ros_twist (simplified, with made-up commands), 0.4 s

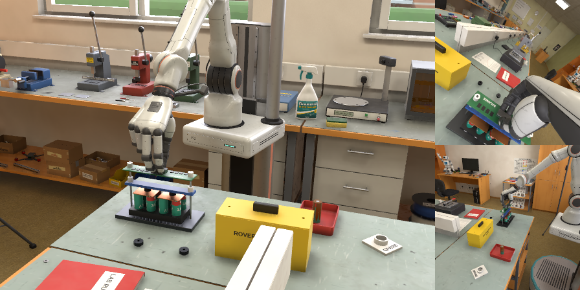R 625 124 167, 3 2 -100, 97 23 4, 13, tips 22 48 177, 34 82 178, 9 82 178, -14 61 79, -31 60 72. Base. Camera 1651 927 686, -81 -48 -33, -52 85 2

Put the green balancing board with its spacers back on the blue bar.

twist: {linear: {x: -0.006, y: -0.003, z: -0.001}, angular: {x: 0.00, y: 0.01, z: -0.06}}
gripper: {position: 0.000}
thumb: {thumb_x: 0.000, thumb_y: 0.000, thumb_z: 0.000}
index: {index_x: 0.000, index_y: 0.000, index_z: 0.000}
middle: {middle_x: 0.000, middle_y: 0.000, middle_z: 0.000}
ring: {ring_x: 0.000, ring_y: 0.000, ring_z: 0.000}
little: {little_x: 0.000, little_y: 0.000, little_z: 0.000}
cmd_vel: {linear: {x: 0.000, y: 0.000}, angular: {z: 0.000}}
